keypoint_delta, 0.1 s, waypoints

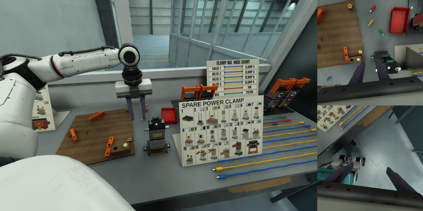R 363 213 -117, 0 100 0, 81 0 -59, 128. L -92 337 380, 0 100 0, 98 0 22, 38. Base. Head 36 36. Camera 540, 0 59 81, 100 0 0

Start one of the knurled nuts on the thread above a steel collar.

R500500499 L457577505495500501505500500 B500500500 E502504
